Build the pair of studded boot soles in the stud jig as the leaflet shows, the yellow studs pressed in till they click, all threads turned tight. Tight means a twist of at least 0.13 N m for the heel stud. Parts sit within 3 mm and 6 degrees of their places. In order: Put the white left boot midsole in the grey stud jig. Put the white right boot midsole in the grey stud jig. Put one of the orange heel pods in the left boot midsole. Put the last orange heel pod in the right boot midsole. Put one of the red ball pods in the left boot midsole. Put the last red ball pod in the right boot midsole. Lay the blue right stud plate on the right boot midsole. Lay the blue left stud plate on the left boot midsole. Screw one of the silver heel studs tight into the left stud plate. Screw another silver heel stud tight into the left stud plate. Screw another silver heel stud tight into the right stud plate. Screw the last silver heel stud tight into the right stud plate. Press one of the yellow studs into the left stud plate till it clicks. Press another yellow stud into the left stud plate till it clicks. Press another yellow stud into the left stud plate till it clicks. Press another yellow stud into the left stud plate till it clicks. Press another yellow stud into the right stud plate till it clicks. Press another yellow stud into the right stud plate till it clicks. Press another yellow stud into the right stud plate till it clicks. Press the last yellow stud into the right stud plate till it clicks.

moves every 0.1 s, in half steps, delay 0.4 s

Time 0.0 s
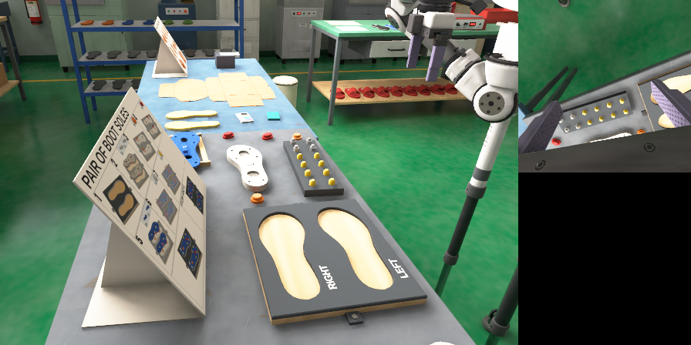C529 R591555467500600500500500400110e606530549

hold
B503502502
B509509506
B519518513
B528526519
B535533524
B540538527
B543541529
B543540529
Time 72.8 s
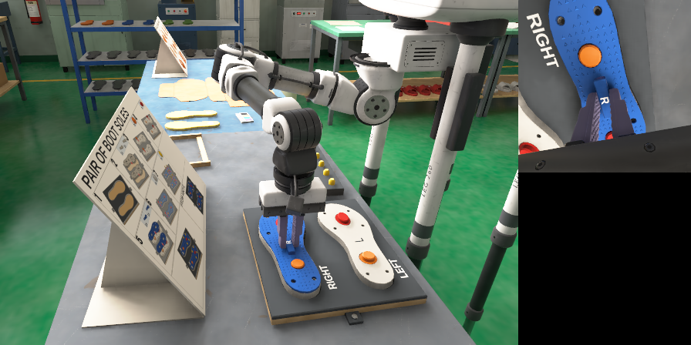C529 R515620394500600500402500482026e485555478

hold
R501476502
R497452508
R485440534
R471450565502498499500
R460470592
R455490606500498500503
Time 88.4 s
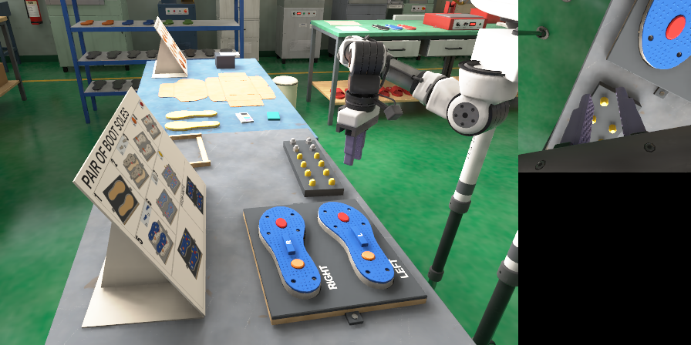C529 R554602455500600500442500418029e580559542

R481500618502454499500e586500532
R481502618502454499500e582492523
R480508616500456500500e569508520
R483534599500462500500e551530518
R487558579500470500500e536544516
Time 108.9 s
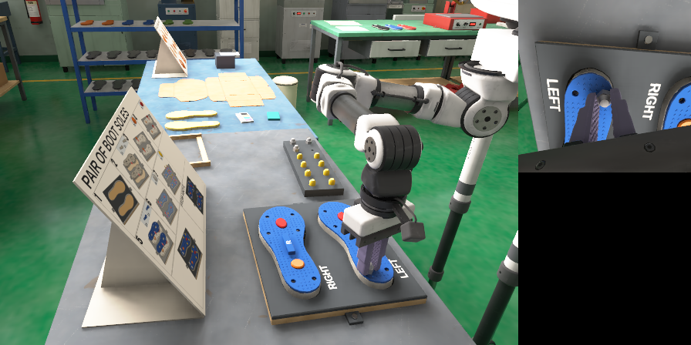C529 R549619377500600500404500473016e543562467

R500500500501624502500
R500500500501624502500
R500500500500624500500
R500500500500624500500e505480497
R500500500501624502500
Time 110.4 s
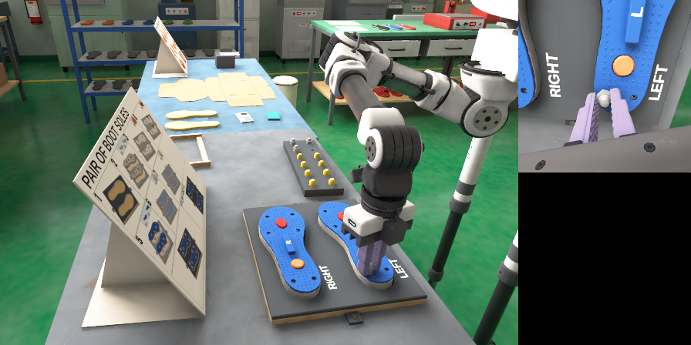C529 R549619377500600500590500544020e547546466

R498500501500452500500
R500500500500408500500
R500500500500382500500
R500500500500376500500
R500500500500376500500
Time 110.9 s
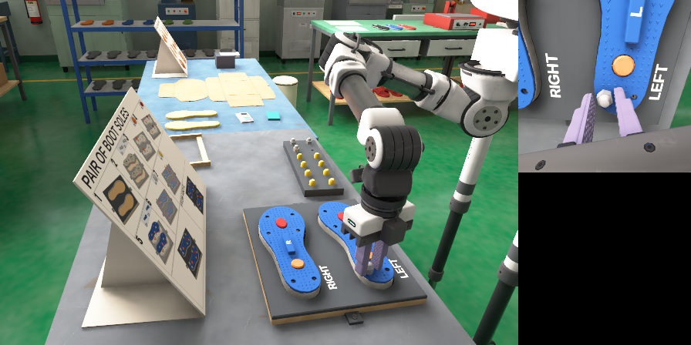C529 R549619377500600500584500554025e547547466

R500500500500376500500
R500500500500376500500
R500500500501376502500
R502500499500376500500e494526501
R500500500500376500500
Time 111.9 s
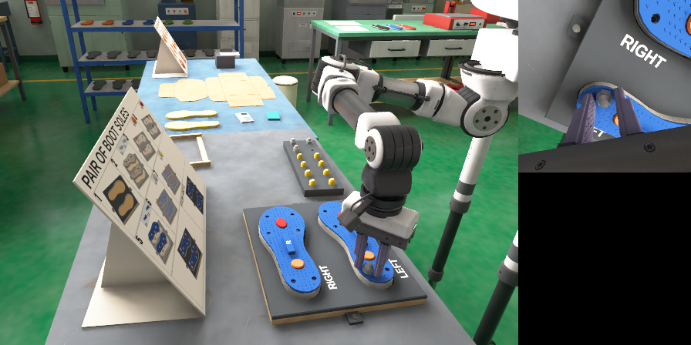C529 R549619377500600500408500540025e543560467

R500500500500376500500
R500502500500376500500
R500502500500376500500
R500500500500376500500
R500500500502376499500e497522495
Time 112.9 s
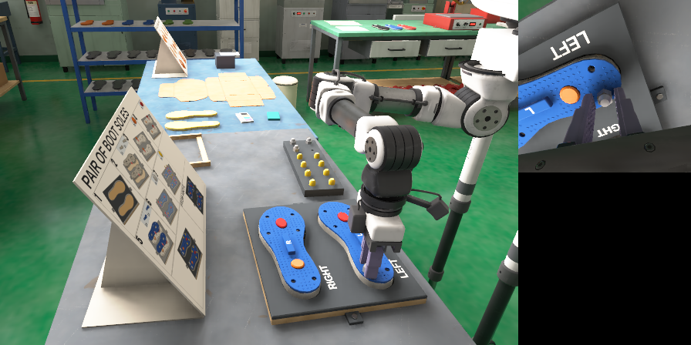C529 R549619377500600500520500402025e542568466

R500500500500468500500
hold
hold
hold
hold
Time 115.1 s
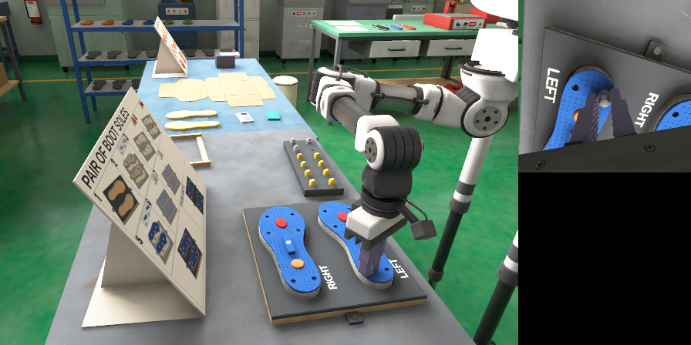C529 R549619377501600500412500453016e543563467

R498500501498624501500
R498500501501624502500
R499500498501624502500
R499500498501624502500
R499500498501624502500
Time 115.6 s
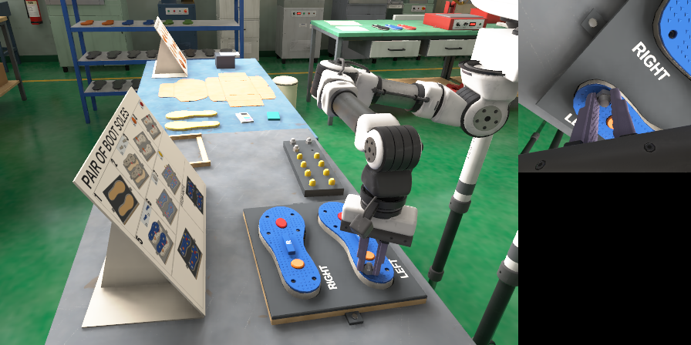C529 R549619377500600500424501565016e543560467

R498500501501624502500
R498500501501624502500
R498500501501624502500e508474498
R499500498500624500500
R499500498500616500510
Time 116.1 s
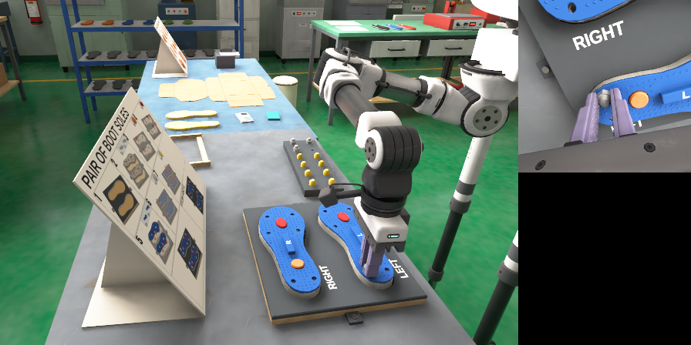C529 R549619377500600500512500599016e545553467

R499500498501576502509
R500500500501532502500
hold
R498500501500492500500
R500498500500450500500
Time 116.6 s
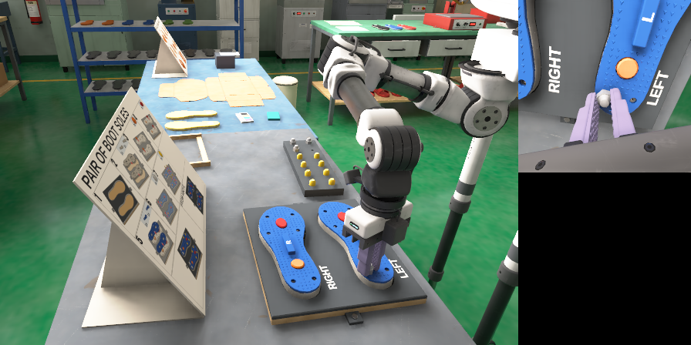C529 R549619377500600500589500546016e547547466

R500500500500406500500
R500500500500382500500
R500502500500376500500
R500500500500376500500e490534503
R500500500502376499500
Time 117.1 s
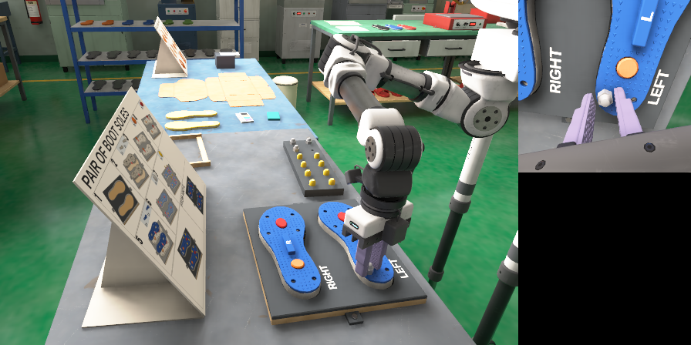C529 R549619377500600500572500570025e546548466

R500500500502376499500
R502500499500376500500
R500500500500376500500
R500500500500376500500
R500502500500376500500
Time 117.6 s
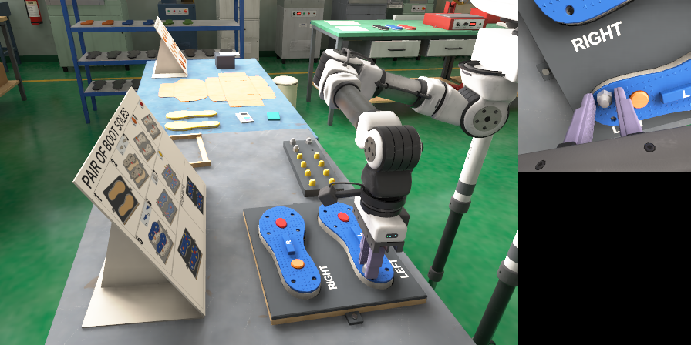C529 R549619377500600500471500596025e544556467

R500500500500376500500
R501500502500376500500
R500500500500376500500
R500500500502376499500
R500500500502376499500
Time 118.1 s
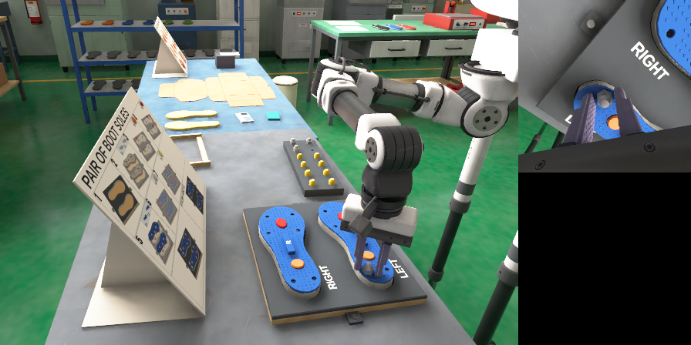C529 R549619377500600500402500519025e543561467

R500502500500376500500
R500500500500376500500
R500500500500376500500
R500500500502376499500e497522495
R500502500502376499500
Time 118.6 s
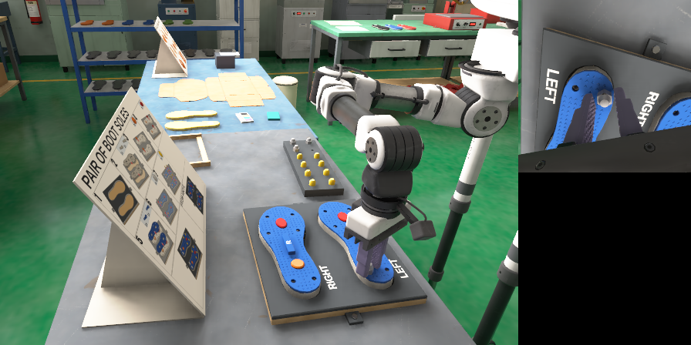C529 R549619377500600500447500415025e542565467

R500500500500376500500
R500500500500376500500
R500500500502384499475
R500500500502424499500
hold
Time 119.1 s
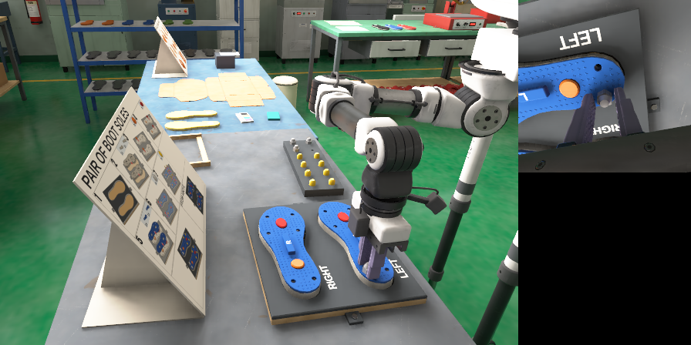C529 R549619377500600500541500409025e542569466

hold
R500500500500500500500
hold
hold
R500500500500546500500
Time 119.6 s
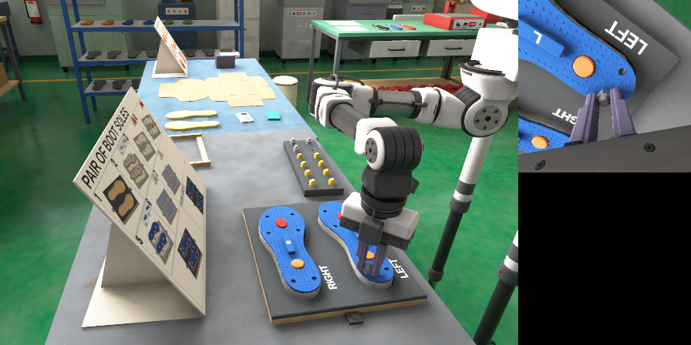C529 R549619377500600500583500444016e542570466

R500500500500590500500
R500500500498614501500
R500500500498614501500
R500500500500614500500
R500500500500614500500e501494502
R500500500498616501500
R500500500500616500500
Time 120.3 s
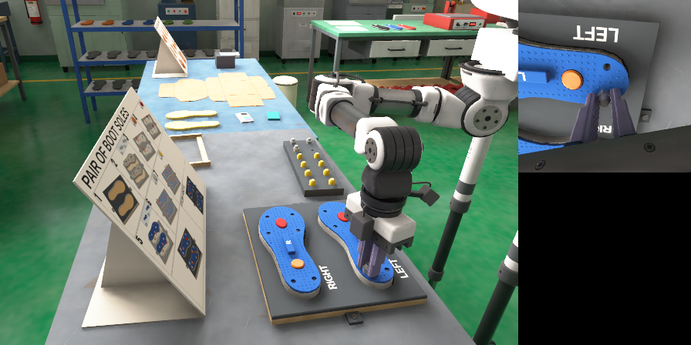C529 R549619377500600500527500404016e542568466

R500500500501616502500
R500500500501614502500
R500500500501614502500e501492502
R500500500500616500500
R500500500500616500500
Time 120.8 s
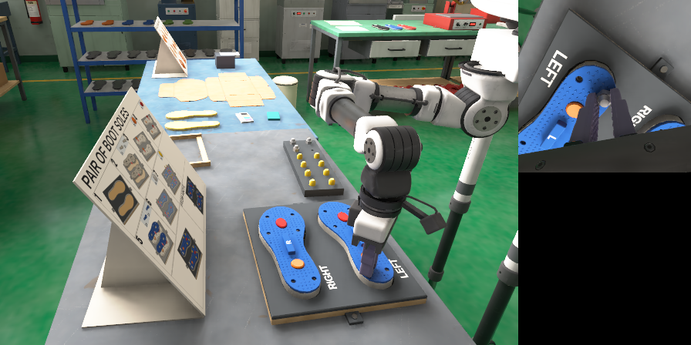C529 R549619377500600500433500426016e542565467

R500500500501616502500
R500500500501614502500
R500500500501614502500
R498500501501616502500
R498500501501616502500
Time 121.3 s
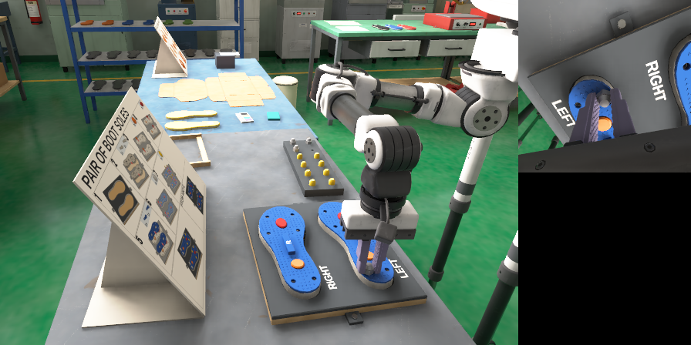C529 R549619377501600500402501518016e543562467

R498500501501616502500
R499500498501614502500
R499500498501616502500e504482500
R497500499500616500500
R498500501498616501500
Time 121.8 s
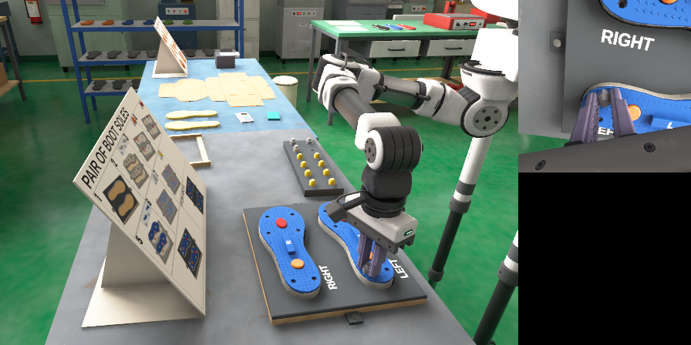C529 R549619377500600500463500593016e544556467

R498500501500610500500
R500500500500574500500
hold
hold
hold
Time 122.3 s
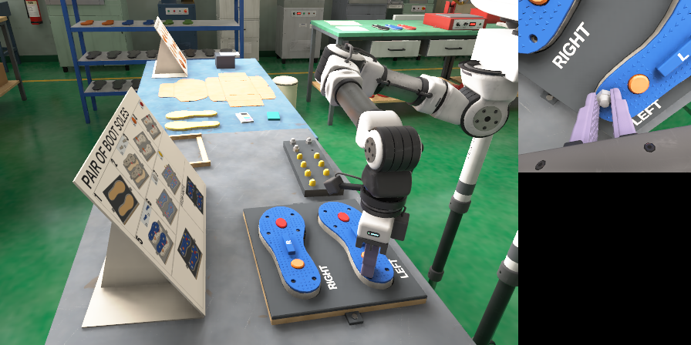C529 R549620377500600500556500583016e545551467

R500500500500542500500
R499500498500574500500
R500500500500562500500
hold
R498500501500506500500
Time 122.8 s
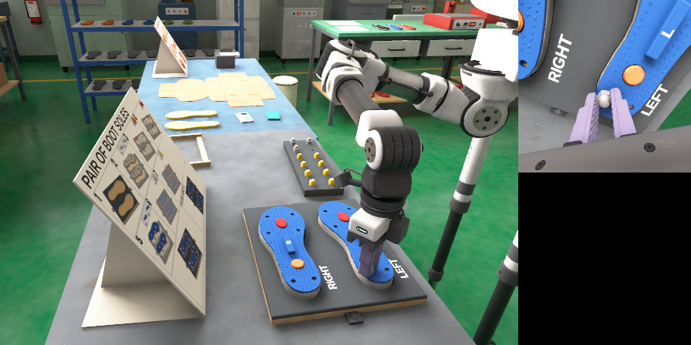C529 R549620377500600500578500562018e546550467

hold
R500500500500502500510
R500500500500502500509
hold
hold
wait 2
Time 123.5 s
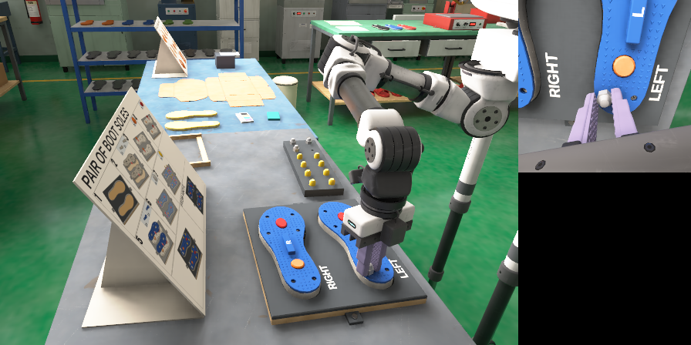C529 R549620377500600500589500546018e547548466

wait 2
R500474500
R498450505500494500500
R494442534501474502500
R490454567500452500500e502498570
R487474593500434500500e493538596
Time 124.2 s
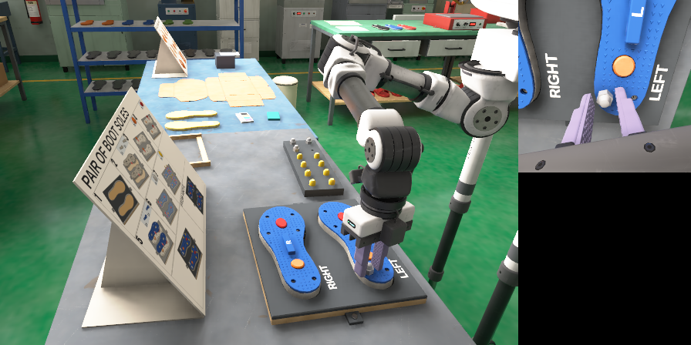C529 R549619377500600500589500546027e547547466

R484492605500426500500e495552605
R483500608502422499500e505542604
R483500608502422499500e516532603
R486502609502422499500
R484502610502422499500
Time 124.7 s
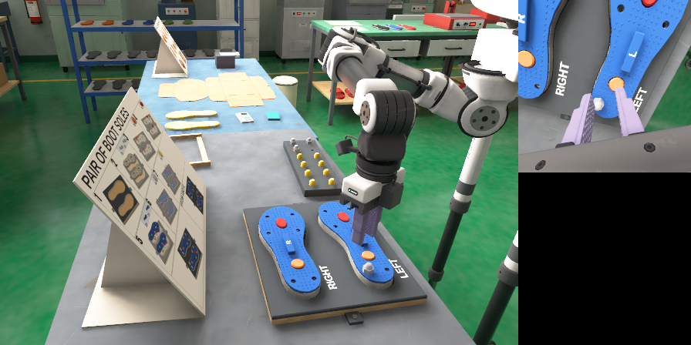C529 R547608391500600499567501574027e547550484

R484502610502420499500
R485500607502420499503
R485500607502422499500
R483500608502422499500
R483500608500422500500e565512584
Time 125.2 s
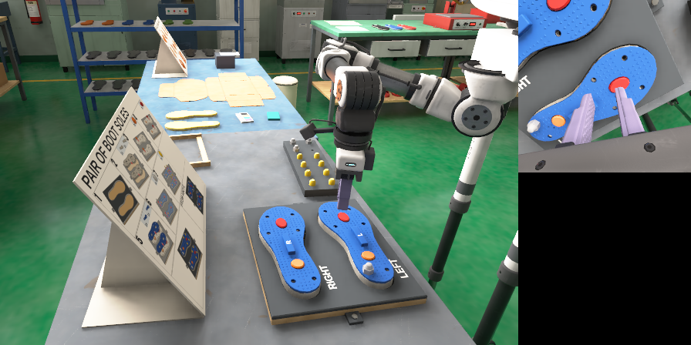C529 R542608422500600500497500600027e553558511

R486500609500420500500e571506579
R486500609502420499500e575496573
R483502608502420499500e575498564
R483500608500422500500e573502556
R485500607499422498500e575496550
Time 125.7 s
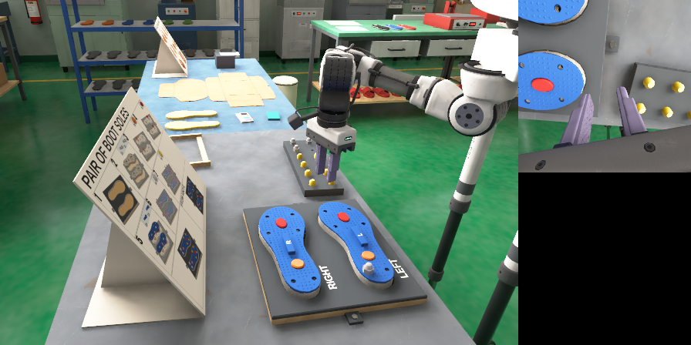C529 R538608446500600500440500580030e568563533

R486498609500420500500e574496544
R484500610502420499500e568494536
R483500608502420499500e567494532
R483502608500422500500e559504527
R486510604500424500500e554518525
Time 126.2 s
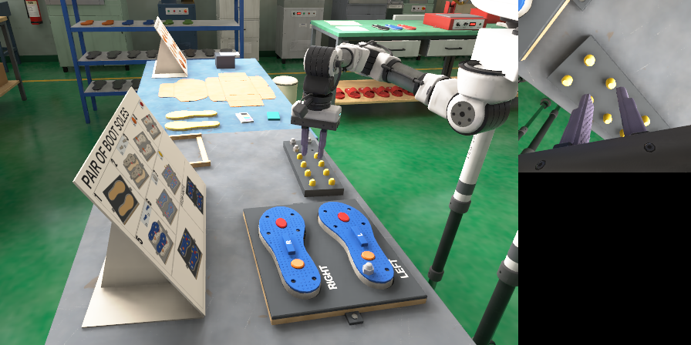C529 R534608474500600499403500523030e588563548

R487522597500428500500e549504519
R490536567502448499500e535498512
R493542537503472501500
R498532510
R499514503500498500500
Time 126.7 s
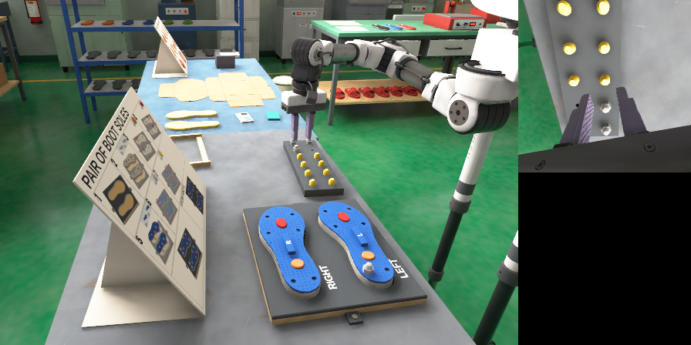C529 R530610501500600499410500456030e603565555

hold
hold
R502512499
R502526499
R502532499
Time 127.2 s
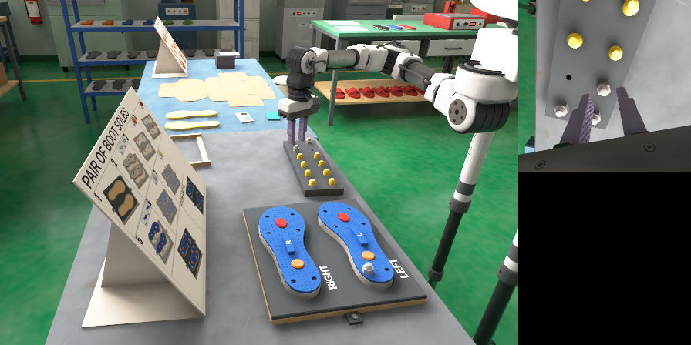C529 R529617508500600500420500440030e605566556

R500528500
R500518500
hold
hold
R500500500500500500470
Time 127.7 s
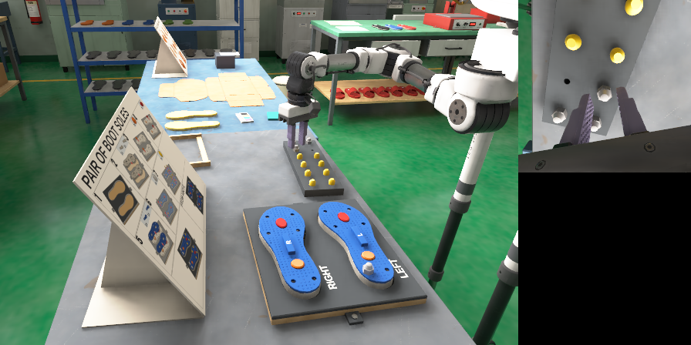C529 R529621508500600500420500440030e605569556

hold
hold
hold
hold
hold
hold
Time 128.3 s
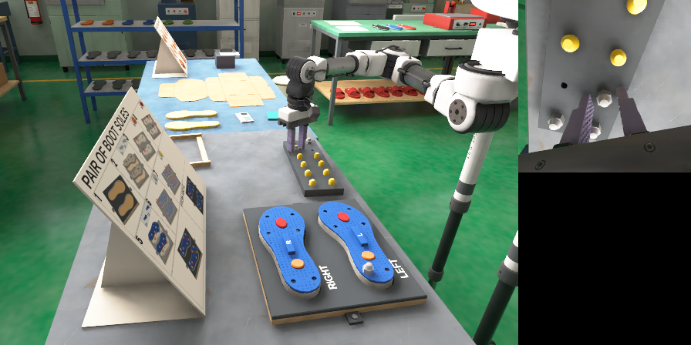C529 R529623508500600500420500440018e605569556

hold
R500474500
R501446497500498500500
R505420478500488500500
R511418453500476500500
R517442421500458500500
R523474396500444500500
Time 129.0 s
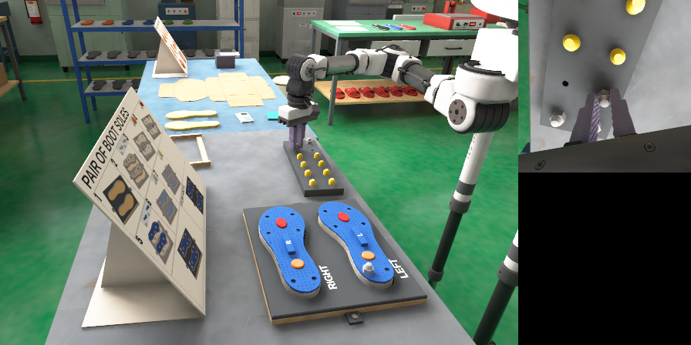C529 R529618508500600500420500440016e605567556

R525494381499436498500
R523500378499436498500
R524500380500436500500
R526500379500436500500
R526500379500434500500
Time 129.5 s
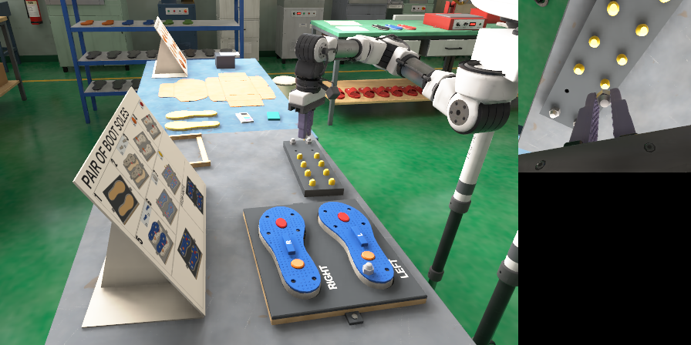C529 R535606484500600500453500412016e596561551

R526502379499434498500
R526500379497436499500
R526500379497436499500
R526500379498436501500
R524500380500436500500
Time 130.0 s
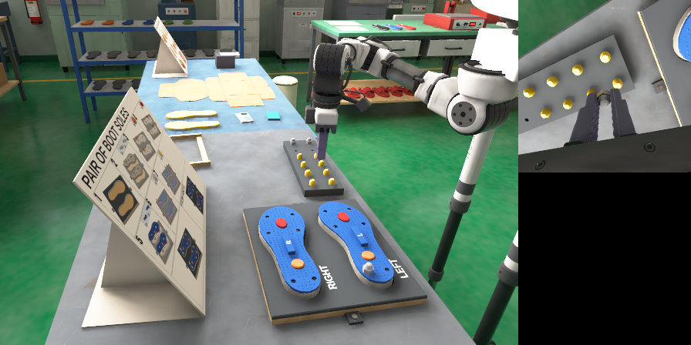C529 R541606457500600501503501400016e575560538

R524500380500436500500
R526500379500436500500
R527500381498436501500
R527500381498436501500
R526500379499436498500
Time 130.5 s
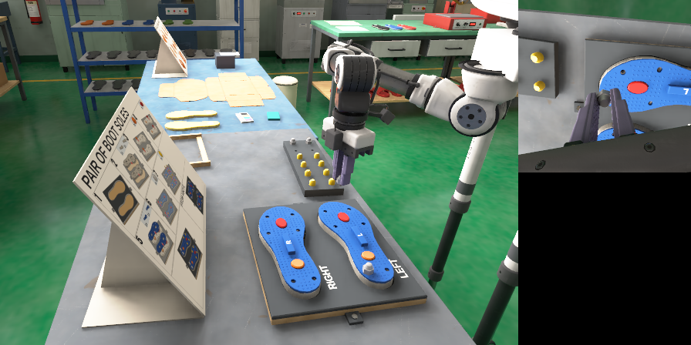C529 R547606426500600501557500418016e555560514

R526502379500436500500
R526508383498438501500
R522518394498444501500
R515534424498460501500
R509542458498478501500
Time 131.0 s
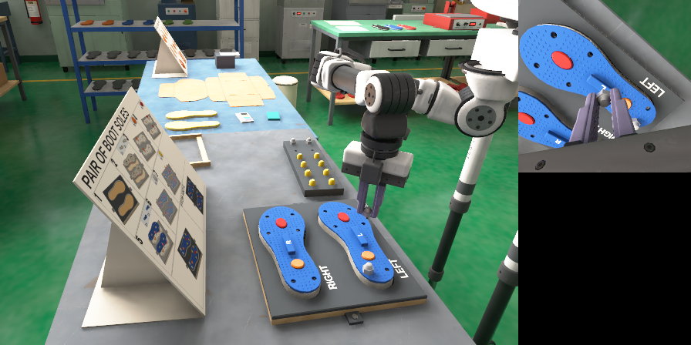C529 R554606395500600501592500462016e544560483

R502532486498492501500
hold
hold
hold
R501514502
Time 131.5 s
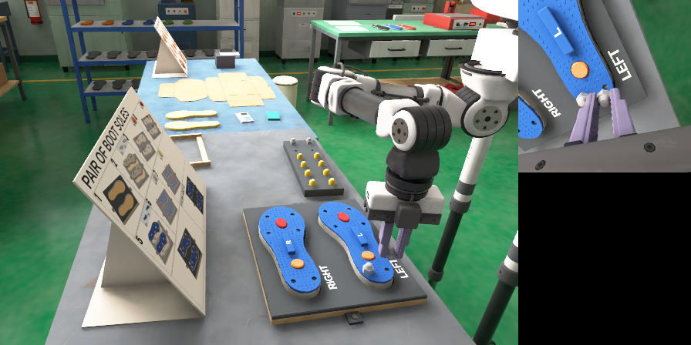C529 R558613379499600500600501492016e542564466

R501528502
R501532502
R499522503
R500512500
hold
hold
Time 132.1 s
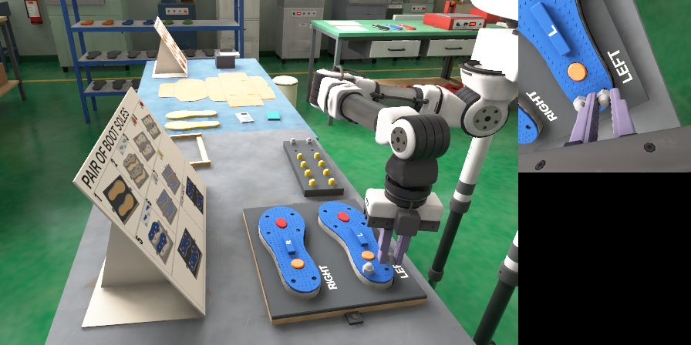C529 R558617379500600500600500491016e542566467

R498506501500548500500
R498506501500596500500
R498506501500622500500
R500506500500624500500
R500506500500624500500
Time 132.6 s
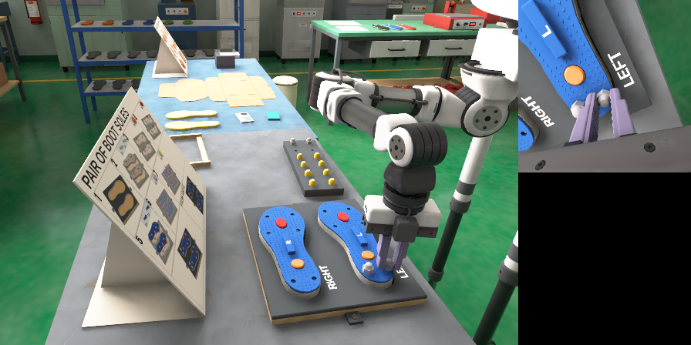C529 R558619379500600500599500490016e542567467

R500504500500624500500
R500504500500624500500
R500504500500624500500
R500504500500624500500
R500504500498626501500
